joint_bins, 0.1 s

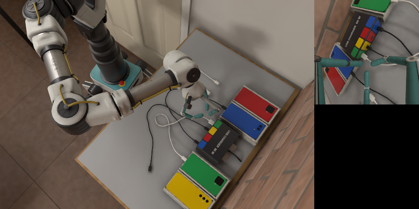R joints 98 41 -95 100 -123 75 75, 688 -143 31, 55 -9 -83, -82 13 -56, 25, tips 0 -19 167, 17 10 167, -16 10 167. Torso joints 265. Camera 718 -478 955, -24 28 -93, 85 52 -6

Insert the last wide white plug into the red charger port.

128 118 130 127 131 140 143 36 128 128 128 128 128 128 128 128 128 128
